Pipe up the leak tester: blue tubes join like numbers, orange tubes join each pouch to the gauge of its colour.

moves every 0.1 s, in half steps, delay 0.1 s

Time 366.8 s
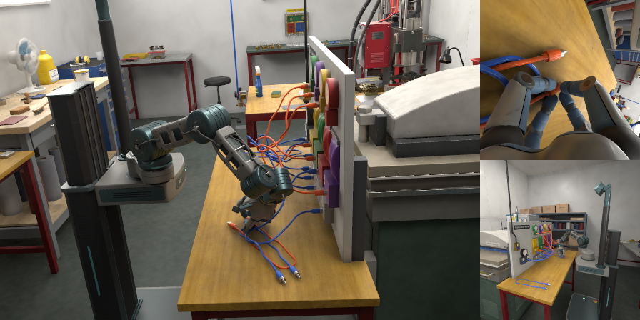C521 R495673571464570562536450578017t500478657i516500656m500513656r480500656e472585545

Rr493500502
Rt500496502
Rr494500502
R498504501r494500502
Rt500495501
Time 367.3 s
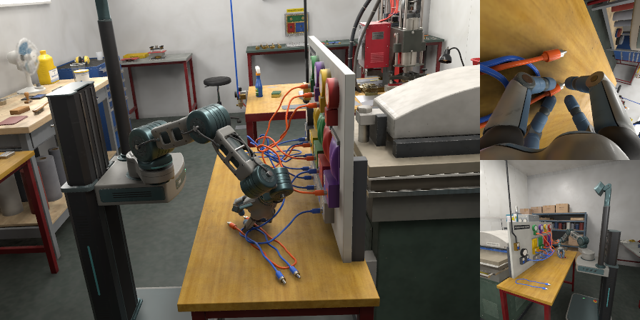C521 R495673571464570562536450578028t500477657i525500657m500524658r477500657e472585545

R496504501r493500502
R496506501
Rt500495502
Rt500502501i496500500m500494499r497500501
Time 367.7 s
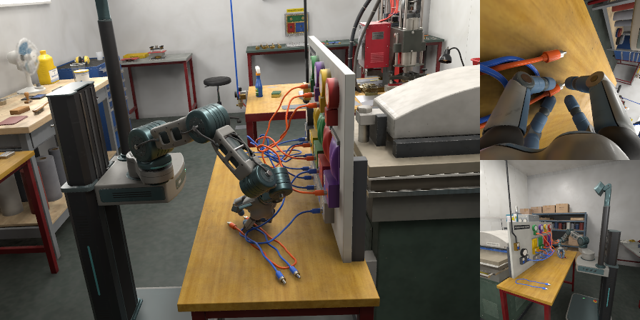C521 R495673571465570562536449578029t500477657i525500657m500525658r476500657e471584545

R498508501t500503501m500494500r498500501
Rt500504501
Rt500499500i496500500m500495500r498500501
Ri496500500m500495500
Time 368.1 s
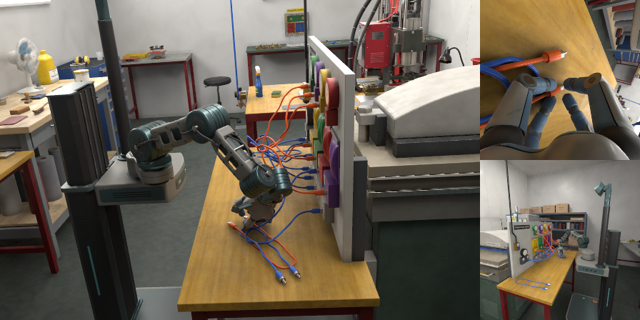C521 R494673571465570562536449578021t500480658i521500657m500519658r477500656e471585545

Ri496500500m500494500
R498506501i495500500m500495500
Rm500495500
Ri495500501m500494500
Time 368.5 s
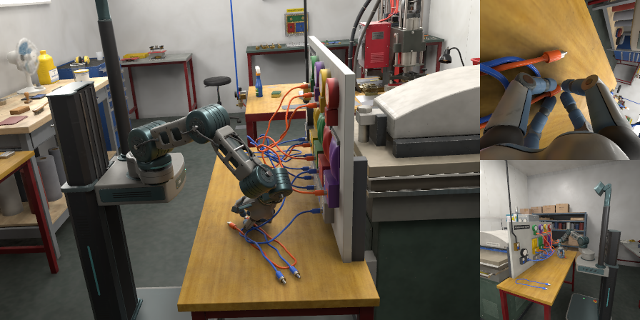C521 R494674571465570562536449578015t500479657i516500657m500513658r477500656e471585545

R498504501i495500501m500494500
Ri495500500m500494500
R498502501i493500499m500494499
Ri492500499m500493499
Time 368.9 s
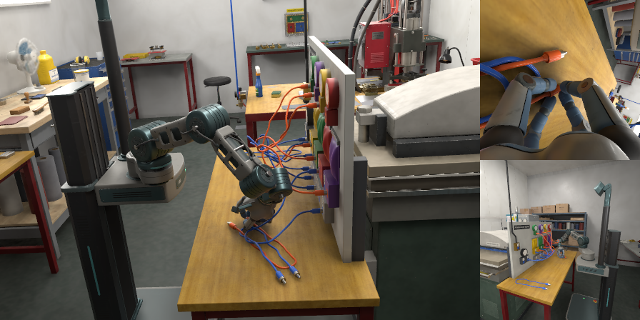C521 R494673571465570562536449578011t500479657i513500659m500509659r477500656e471585545

Rm500493498
Ri491500498m500493498
Rt500502499i489500494m500490494r503500499
Rt500517491i467500477m500468477r524500487
Rt500529481i452500456m500452456r541500470
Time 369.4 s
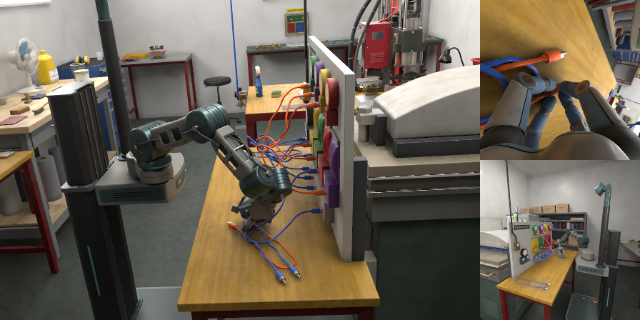C521 R494673571465570562536449578011t500478657i512500661m500508660r477500656e471585545

R500500500t500533477i448500446m500448446r546500462
Rt500527483i453500457m500454456r539500471
Rt500521488i458500465m500459465r533500478
R498504501i457500463m500459464r531500478
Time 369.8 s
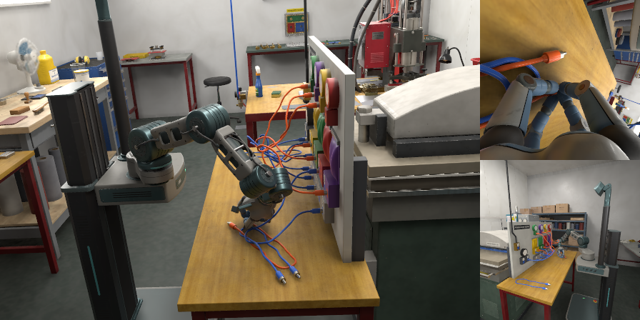C521 R494673571464570562536450578002t500484654i510500659m500505658r483500654e471585545

Rt500523485i454500458m500456458r534500474
R500506500t500526482i450500452m500452452r538500469
Rt500529479i448500445m500450445r542500464
hold
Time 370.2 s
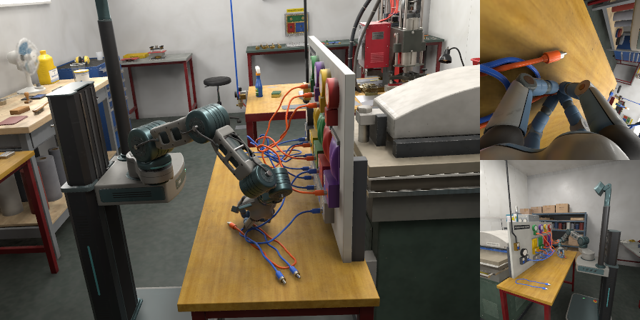C521 R494673571464570562536450578002t500484654i510500659m500505658r483500654e471585545

R500504500m500450446
hold
hold
R500502500
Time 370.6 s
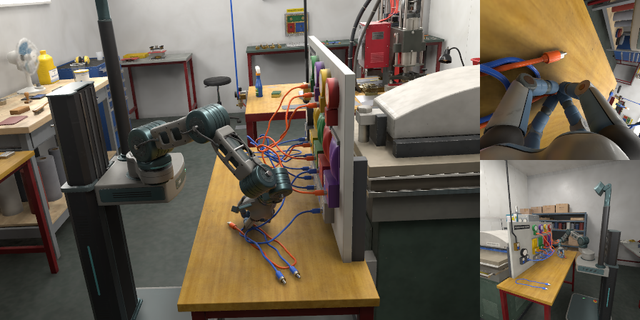C521 R494673571464570562536450578002t500484654i510500659m500505658r483500654e471585545

hold
hold
Rt500527481i450500449m500453450r540500467
R501500502t500516490i467500472m500471473r526500482
Rt500498500i499500492m500504494r503500498
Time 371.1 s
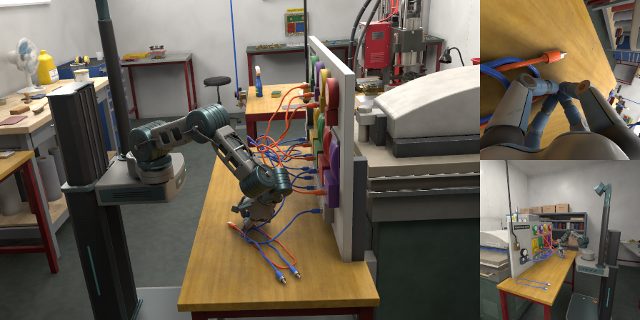C521 R494673571464570562536450578002t500484654i510500659m500505658r483500654e471585545

R498498501t500489503i517500498m500522499r490500503
R498496501t500488504m500522501r488500504
Rt500488504r487500505
Rt500492502i507500501r490500503
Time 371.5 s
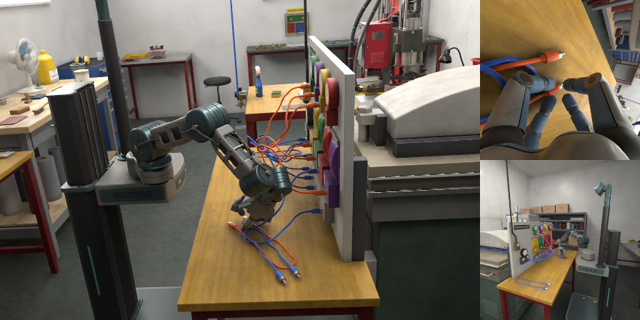C521 R494673571464570562536450578029t500474657i523500657m500522657r475500656e471584545

R500498500t500494502r493500502
hold
hold
Rt500497501r496500501
Rr497500501
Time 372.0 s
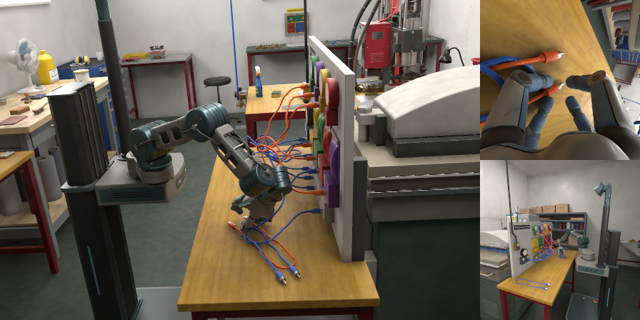C521 R494672571464570562536450578038t500471658i527500657m500528658r470500658e471584545

R500504500500498500500
R500504500500490500500t500498500r498500501
R501506502503484501500t500504500i495500500m500495500r504500500
R501508502503488501500t500506500r505500500
Rt500505500m500495500r506500500
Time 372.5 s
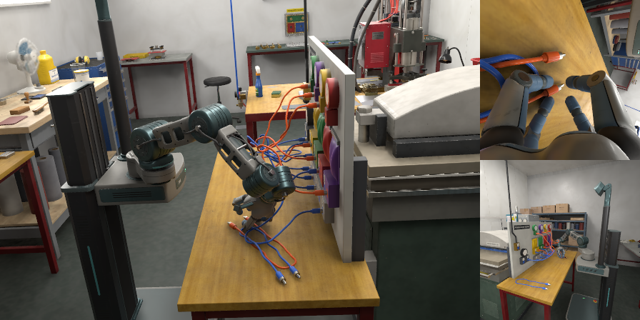C521 R494673571460569560531449580034t500473658i526500657m500526658r473500658e473585546

R501506502t500505500i495500500m500495500r505500500
R501508502t500505500i495500500m500495500r505500500
Rt500499500i495500500m500495500r499500500
Rt500498500i495500500m500495500r498500500
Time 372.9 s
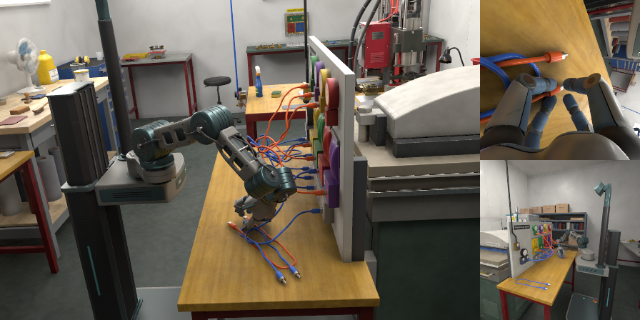C521 R494673571459569559530449580022t500479658i520500657m500520658r479500657e474586546

Rt500498500i495500500m500495500
Ri495500500m500495500
Ri495500500m500495500
Ri495500500m500495500
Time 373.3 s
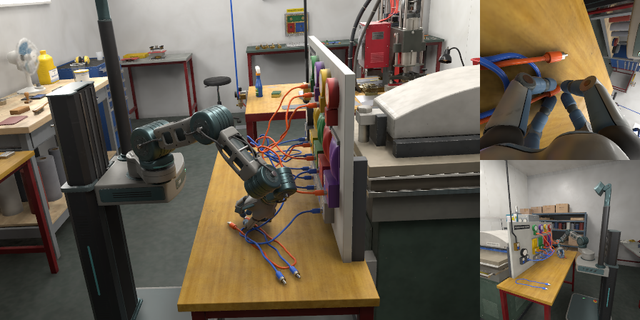C521 R494674571459569559530449580017t500479657i514500657m500515658r478500657e474586546

Ri495500500m500495500
Ri495500500m500494500
Ri494500500m500494500
Ri493500499m500493499
